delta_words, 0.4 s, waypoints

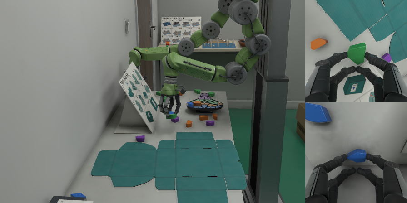R -170 738 2249, -23 97 3, -13 0 -99, 41, tips 18 -28 146, 18 29 146, -18 8 140, -18 -8 141. L 55 673 1713, -9 99 -15, -67 -17 -73, 36, tips 19 26 147, 18 -27 147, -18 -7 141, -18 7 141. Base. Camera 769, -1 34 94, 100 3 0

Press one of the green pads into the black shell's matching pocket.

R right 1 up 43 tipaway 0 close 15t500515496i500478494m500499501r500501500 L right 46 up 10 away 88 tipaway 5 cw 13 tipright 1 close 14t500485496i500522494m500502500r500498499 B500500500
